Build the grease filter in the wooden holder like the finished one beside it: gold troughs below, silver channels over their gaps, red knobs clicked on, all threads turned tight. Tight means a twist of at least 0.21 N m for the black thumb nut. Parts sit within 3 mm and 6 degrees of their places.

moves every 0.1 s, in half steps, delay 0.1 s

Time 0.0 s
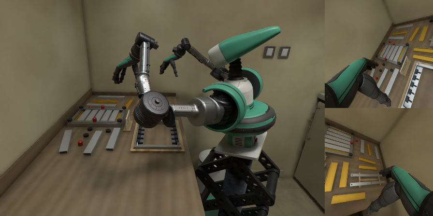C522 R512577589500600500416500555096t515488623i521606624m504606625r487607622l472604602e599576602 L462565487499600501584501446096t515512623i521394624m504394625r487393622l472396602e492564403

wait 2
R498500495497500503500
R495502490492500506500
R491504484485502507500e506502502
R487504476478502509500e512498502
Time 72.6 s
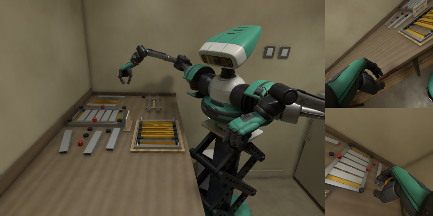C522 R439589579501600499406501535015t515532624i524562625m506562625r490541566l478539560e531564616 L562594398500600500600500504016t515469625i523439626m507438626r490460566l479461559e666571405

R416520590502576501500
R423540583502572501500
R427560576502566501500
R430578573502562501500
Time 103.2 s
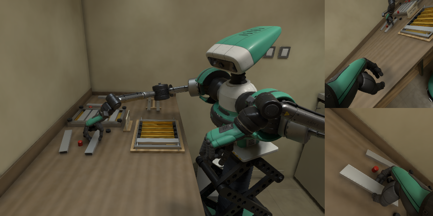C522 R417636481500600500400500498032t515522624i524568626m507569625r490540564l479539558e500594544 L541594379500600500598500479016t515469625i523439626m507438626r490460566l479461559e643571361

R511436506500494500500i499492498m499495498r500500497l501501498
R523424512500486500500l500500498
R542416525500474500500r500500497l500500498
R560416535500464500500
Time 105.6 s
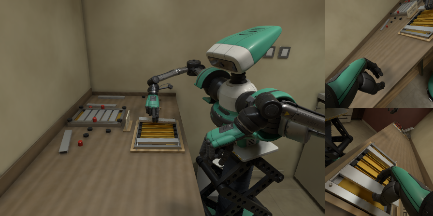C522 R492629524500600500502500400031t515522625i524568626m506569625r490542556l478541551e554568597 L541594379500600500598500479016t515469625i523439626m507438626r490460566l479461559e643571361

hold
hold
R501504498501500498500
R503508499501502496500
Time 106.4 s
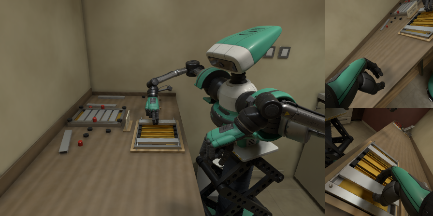C522 R493634523505600500500500400031t514522624i524568626m506569625r490543556l478541551e552569597 L541594379500600500598500479016t515469625i523439626m507438626r490460566l479461559e643571361

R501516498
R500510500
R500504500
hold
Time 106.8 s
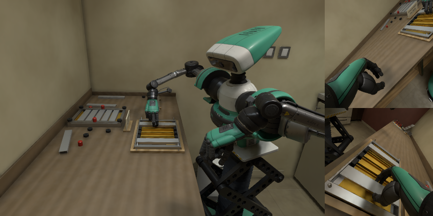C522 R493636523506600501500501400031t514522624i524568626m506569625r490543556l478541551e551570597 L541594379500600500598500479016t515469625i523439626m507438626r490460566l479461559e643571361

R500500500
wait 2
Rt501506499i500497499m500498499
Rt500501500i500500501m500499500
Rt500499500i500501500m500501500
Rt500498500i500502500m500502500
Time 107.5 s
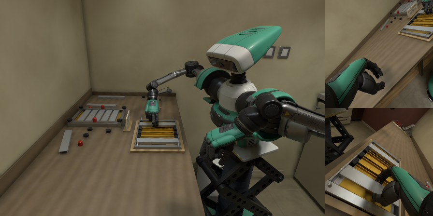C522 R493636523506600500500500400033t514521624i524569626m506569625r490543556l478541551e551570597 L541594379500600500598500479016t515469625i523439626m507438626r490460566l479461559e643571361

Rt500498500i500502499m500503500
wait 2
Rt501501500i500503500m500501500r500498503l500499501
Rr500497504l501498506
Rm500501500r500499505
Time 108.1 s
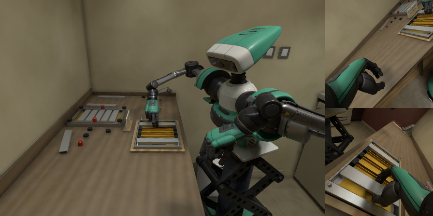C522 R493636523506600501500501400038t514519624i524572625m506572625r490542557l478541552e551570597 L541594379500600500598500479016t515469625i523439626m507438626r490460566l479461559e643571361

R500496500r500499503l500499503
R502492501r500500502l500500502
R499478502r500500502l500500502
R499464504500502500500r500500502
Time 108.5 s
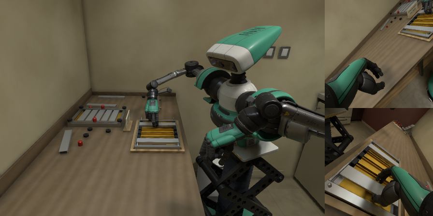C522 R493635523506600501500500400039t515520624i524573625m506573625r490540562l478539557e552569597 L541594379500600500598500479016t515469625i523439626m507438626r490460566l479461559e643571361

R492448516500508500500r500500502
R482438534500518500500r500500502l500500501
R465436558500532500500r500500502
R454438579500544500500r500500502
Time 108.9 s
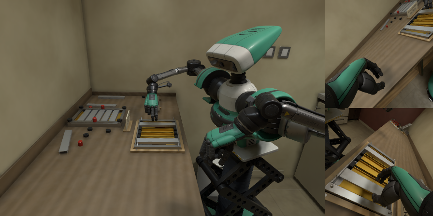C522 R489622530505600500488500401039t515520624i524574625m506573625r490541565l478539559e557566598 L541594379500600500598500479016t515469625i523439626m507438626r490460566l479461559e643571361

R446440596501552503500
R442442601501554503500
R441450602502556501500
R438458606502556501500
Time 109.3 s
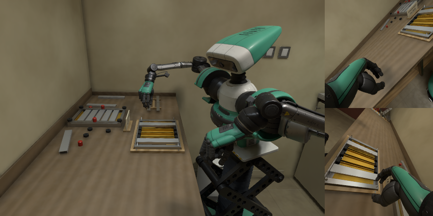C522 R479612547504600498456500410039t515520624i524574625m506573625r490540566l478539559e564561598 L541594379500600500598500479016t515469625i523439626m507438626r490460566l479461559e643571361

R438472608501558503500
R434484611501560503500
R434494613501562503500
R434500613502562501500
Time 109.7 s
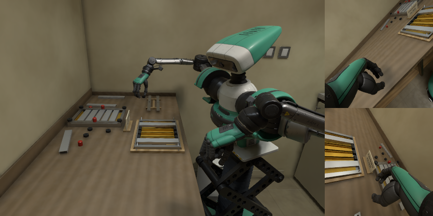C522 R466606570502600497423500436039t515520624i524574625m506573625r490541566l478539559e564559597 L541594379500600500598500479016t515469625i523439626m507438626r490460566l479461559e643571361

R434502613504562501500
R434502613504562501500
R433504614504562501500
R431508614504562501500
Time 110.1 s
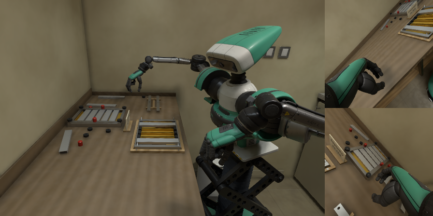C522 R451606597501600498402501481039t515520624i524574625m506573625r490541566l478539559e557561597 L541594379500600500598500479016t515469625i523439626m507438626r490460566l479461559e643571361

R432512612504562501500
R432516612504562501500
R434518611504560501500
R441520604504556501500e397588456
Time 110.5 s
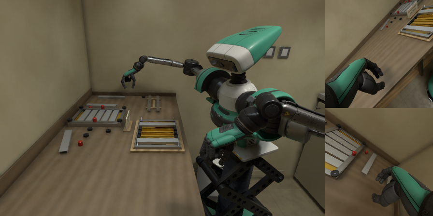C522 R438608620500600499403500524039t515520624i524574625m506573625r490541566l478539559e541575594 L541594379500600500598500479016t515469625i523439626m507438626r490460566l479461559e644571361

R450518582502546501500
R462510555504532499500
R478506528504518499500
R490500511504508499500
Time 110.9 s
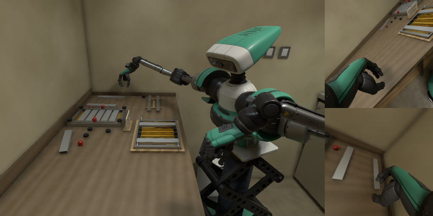C522 R431611633500600498412501547039t515520624i524574625m506573625r490541566l478539559e525581584 L541594380500600500598500479016t515469625i523439626m507438626r490460566l479461559e643571361

hold
hold
hold
hold
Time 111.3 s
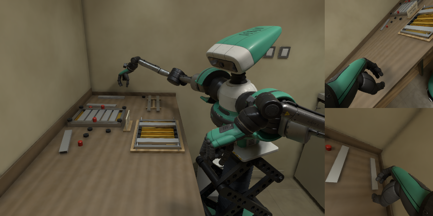C522 R430611633500600500412500548039t515520624i524574625m506573625r490541566l478539559e524581584 L541594379500600500598500479016t515469625i523439626m507438626r490460566l479461559e643571361

hold
B499500506
B498500516
B496500529
B494500540
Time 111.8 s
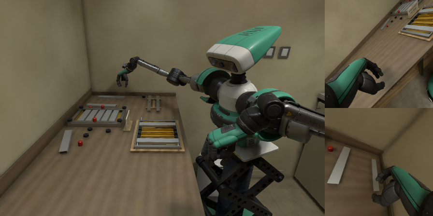C522 R426611629500600500411500546039t515520624i524574625m506573625r490541566l478539559e520581581 L544594378500600500598500482016t515469625i523438626m507438626r490460566l479461559e649571363

B492500551
B491500560
B490499568
B490499575
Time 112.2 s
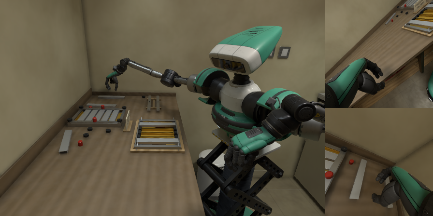C522 R408611601500600500405500532039t515520624i524574625m506573625r490541566l478539559e508581568 L563594372500600500600500497016t515469625i523438626m507438626r490460566l479461559e670571374

B489499579
B489500582
B488500582
B488500581
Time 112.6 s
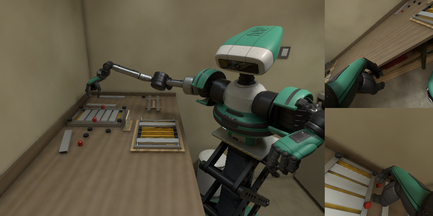C522 R389611557500600500400500509039t515520624i524574625m506573625r490541566l478539559e493581546 L592594369500600500598500520016t515469625i523439626m507438626r490460566l479461559e697571395

B488499578
B490499573
B491499566
B492500558
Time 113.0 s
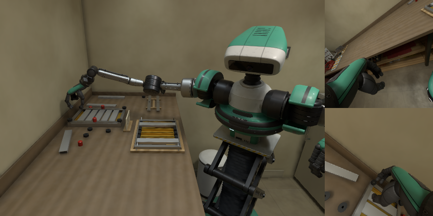C522 R381611511500600500401500487039t515520624i524574625m506573625r490541566l478539559e485581524 L621594372500600500591500541016t515469625i523439626m507438626r490460566l479461559e716571420

B493500549
B495500538
B496500526
B498500513
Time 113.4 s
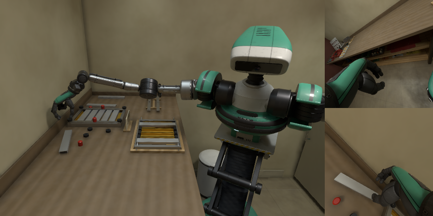C522 R381611483500600500403500474039t515520624i524574625m506573625r490541566l478539559e483581511 L637594376500600500585500552016t515469625i523439626m507438626r490460566l479461559e724571434

hold
hold
hold
hold
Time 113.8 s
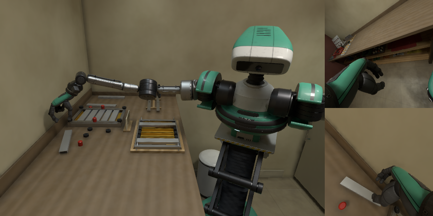C522 R381611480500600500404500473039t515520624i524574625m506573625r490541566l478539559e483581511 L638594377500600500585500553016t515469625i523439626m507438626r490460566l479461559e724571435

hold
R501514498t500497500i500503500m500504500
R501534496t500496500i500504500m500505500
R502554494
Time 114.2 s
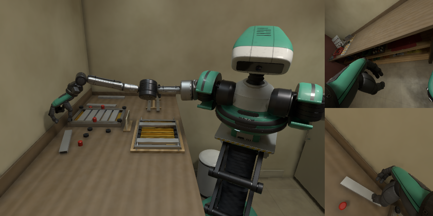C522 R381615480500600500404500473043t515518624i524576625m506576625r490541566l478539559e483582511 L638594377500600500585500553016t515469625i523439626m507438626r490460566l479461559e724571435

R502562494
R501552496
R500536500
R500518500
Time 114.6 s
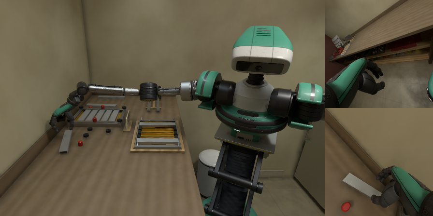C522 R381625479500600500404500473047t515516624i524577625m506578625r490541566l478539559e484586513 L638594377500600500585500553016t515469625i523439626m507438626r490460566l479461559e724571435

hold
hold
hold
R502510501
R502522501
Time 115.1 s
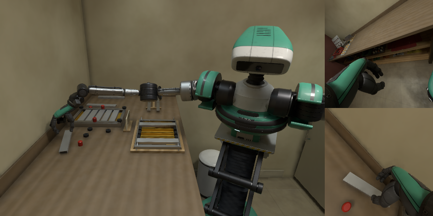C522 R381627479500600500404500473047t515516624i524577625m506578625r490541566l478539559e484586514 L638594377500600500585500553016t515469625i523439626m507438626r490460566l479461559e724571435

R503536499500498500500
R503546499
R503550499
R503544499
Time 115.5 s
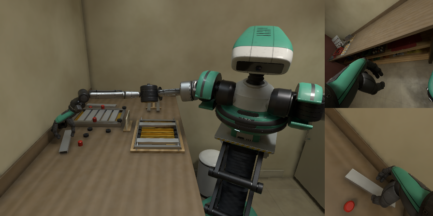C522 R382635479500600500404500472047t515516624i524577625m506578625r490541566l478539559e484589514 L638594377500600500585500553016t515469625i523439626m507438626r490460566l479461559e724571435

R501530498
R500514500
R500506500
R500504500
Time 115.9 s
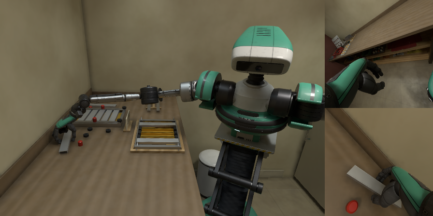C522 R382640479500600500404500472047t515516624i524577625m506578625r490541566l478539559e484590514 L638594377500600500585500553016t515469625i523439626m507438626r490460566l479461559e724571435

R500504500
Rt501500500
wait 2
R500498500t501505500i500495500m500495500
R500494500
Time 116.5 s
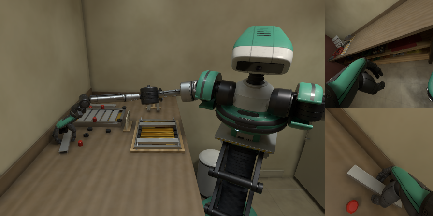C522 R382640479500600500404500472045t515517624i524577625m506577625r490541566l478539559e484590514 L638594377500600500585500553016t515469625i523439626m507438626r490460566l479461559e724571435

Ri500495500
Rt500504500i500495500m500495500
R500496500t500503500i500495500
Rt500503500i500495500m500496500
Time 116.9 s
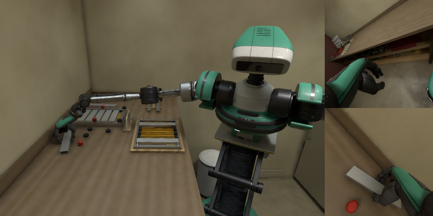C522 R382639479500600500404500472034t515521624i524571626m506571625r490541566l478539559e484590514 L638594377500600500585500553016t515469625i523439626m507438626r490460566l479461559e724571435

Rt500499500i500499500m500495500
Rt500503500i500498500m500499500
R502494501t500508499i499496499m500498499r500500499l501500499
R502486501t501513497i499494498m500497498r500500497l501500497
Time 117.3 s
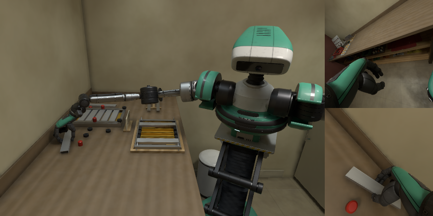C522 R382639479500600500404500472033t515521625i524569626m506570625r490541566l478539559e484590514 L638594377500600500585500553016t515469625i523439626m507438626r490460566l479461559e724571435

R499472502m500496498
R503456499t501513497i499493498m500494498r500500497
R511440498500494500500t501512498r500500497l500500498
R525430496500488500500l501500498
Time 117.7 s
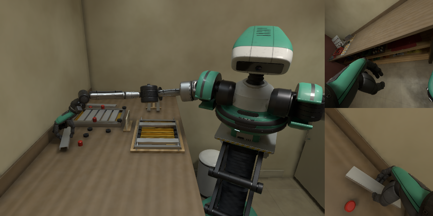C522 R383631478500600500404500471032t515523624i524569625m506569625r490540562l479539556e484587516 L638594377500600500585500553016t515469625i523438626m507438626r490460566l479461559e724571435

R549426492500478500500r500500497l501501498
R571426484500470500500m500495499r500500497l500501498
R590428478500462500500e533396588
R601430476498456499500r500501497l500500498e542388576
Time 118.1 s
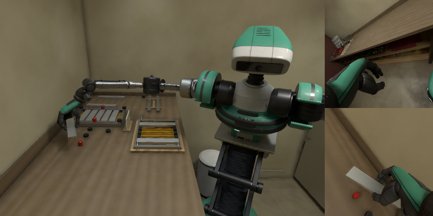C522 R395616475499600501412499453032t515523624i524569625m506569625r491540559l479540553e488574531 L638594377500600500585500553016t515469625i523439626m507438626r490460566l479461559e724571435

R606436480499454497500e543404559
R607442478499454497500l500501498
R608452476499454497500
R612466477499452497500r499501499
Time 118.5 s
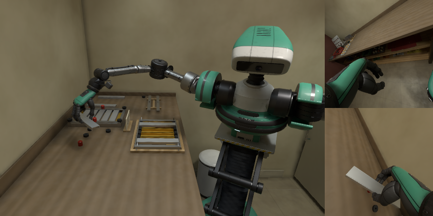C522 R420603470499600500434500424032t515523624i524569625m506569625r491541557l478541551e498557542 L638594377500600500585500553016t515469625i523439626m507438626r490460566l479461559e724571435

R616480477501448498500
R619490475501446498500
R622496472499446497500
R622500472499446497500
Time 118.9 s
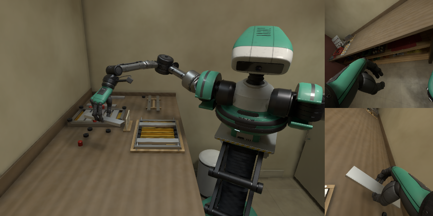C522 R441601465499600500462500407032t515523624i524569625m506569625r490542556l478541551e505555550 L638594377500600500585500553016t515469625i523439626m507438626r490460566l479461559e724571435

R621500474499446497500
R621502474501446498500
R619504473500448500500
R620510471500448500500
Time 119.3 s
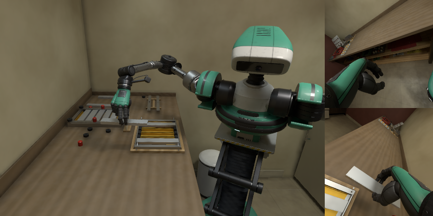C522 R466602460499600501499501400032t515523624i524569625m506569625r490542556l478541551e509556554 L638594377500600500585500553016t515469625i523439626m507438626r490460566l479461559e724571435

R620512471499446497500
R619514473499446497500
R610514475499450497500
R599514477501456498500
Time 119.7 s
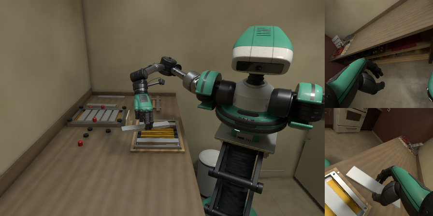C522 R490605454500600500535500406032t515523624i524569625m506569625r490542556l478541551e507559554 L638594377500600500585500553016t515469625i523439626m507438626r490460566l479461559e724571435

R574510483500468500500
R548506489500478500500
R525500496498488499500
hold
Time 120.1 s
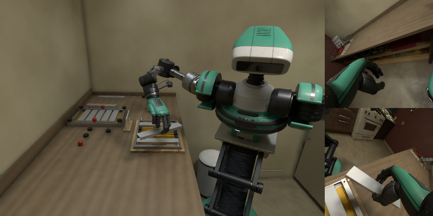C522 R501607451499600500551501414032t515523624i524569625m506569625r490542556l478541551e505561552 L638594377500600500585500553016t515469625i523439626m507438626r490460566l479461559e724571435

R500498500
hold
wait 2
R500500500 B500500497
B502501487
